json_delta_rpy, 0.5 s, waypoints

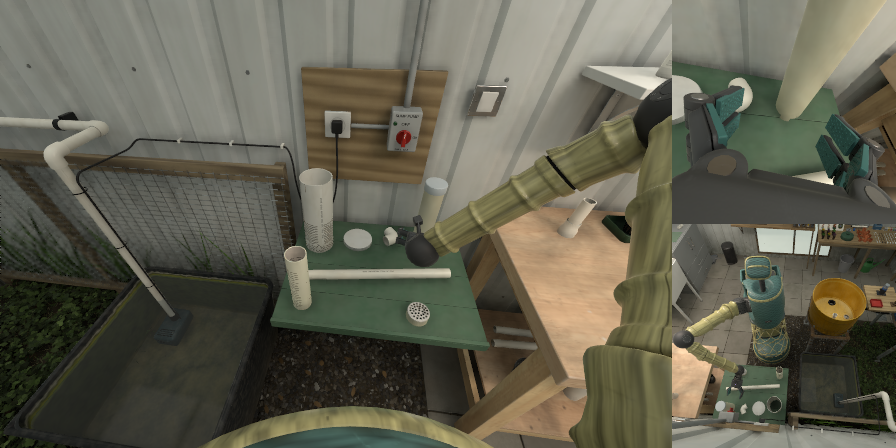R 748 -391 847, 74 -35 -57, -43 -90 0, 100. Base. Head -9 41. Camera 134 -14 1495, 74 -11 -66, -15 -99 0

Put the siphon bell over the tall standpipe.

{"arm": {"position": {"x": 1.9, "y": -18.4, "z": -12.8}, "rotation": {"roll": -0.1, "pitch": 0.1, "yaw": 0.1}}, "head": {"pan": 0.1, "tilt": 0.0}}
